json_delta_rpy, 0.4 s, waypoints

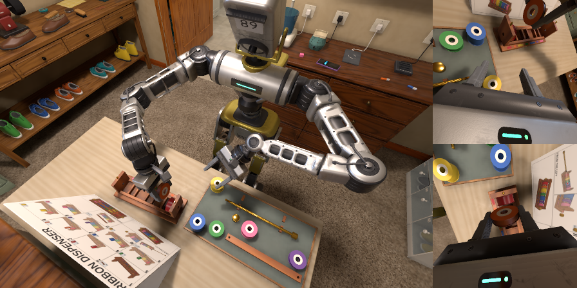R 520 -107 144, 7 24 -97, 99 7 9, 54. L 390 16 131, 54 -49 -69, -45 -86 26, 68. Base. Camera 688 178 799, -53 -27 -81, -47 88 1

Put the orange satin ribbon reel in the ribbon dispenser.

{"right": {"position": {"x": 9.4, "y": -8.7, "z": -58.6}, "rotation": {"roll": -5.6, "pitch": -1.4, "yaw": 0.3}, "grip": 0.41}, "left": {"position": {"x": -32.4, "y": 16.9, "z": -31.0}, "rotation": {"roll": 11.4, "pitch": -3.0, "yaw": -10.6}}}
